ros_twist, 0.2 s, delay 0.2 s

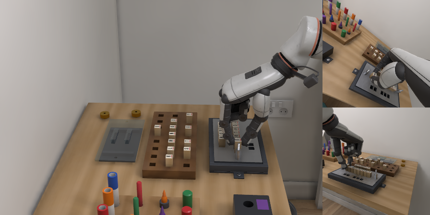R 331 -323 62, 6 -4 -100, 92 -38 7, 1, tips 21 51 176, 23 83 178, 9 64 89, -15 61 79, -31 60 72. Base. Camera 781 586 642, -25 -86 -44, -96 28 -2

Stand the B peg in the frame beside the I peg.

twist: {linear: {x: 0.001, y: 0.006, z: -0.018}, angular: {x: 0.00, y: 0.00, z: 0.00}}
gripper: {position: 0.000}
thumb: {thumb_x: 0.000, thumb_y: 0.000, thumb_z: 0.000}
index: {index_x: 0.000, index_y: 0.000, index_z: 0.000}
middle: {middle_x: 0.000, middle_y: 0.000, middle_z: 0.000}
ring: {ring_x: 0.000, ring_y: 0.000, ring_z: 0.000}
little: {little_x: 0.000, little_y: 0.000, little_z: 0.000}
cmd_vel: {linear: {x: 0.000, y: 0.000}, angular: {z: 0.00}}
